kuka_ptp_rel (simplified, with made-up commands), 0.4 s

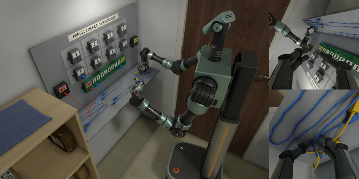R joints 39 17 67 3 -96 -47, 637 -424 849, 17 -20 -96, 78 62 0, 18, tips 0 -18 145, 12 18 147, -12 17 146. L joints 11 -5 114 63 -82 -116, 523 8 1029, 36 -91 -22, 81 42 -41, 26, tips 0 22 145, 12 -22 147, -12 -21 146. Torso joints 681. Base. Camera 86 1007 1849, 33 -71 -62, -92 -38 -5

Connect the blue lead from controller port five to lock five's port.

R: GRIP(4.4)
R: SET_thumb({thumb_x 0.0, thumb_y 3.7, thumb_z 0.0})
R: SET_index({index_x 0.0, index_y -5.0, index_z 0.1})
R: SET_middle({middle_x 0.0, middle_y -5.0, middle_z 0.1})
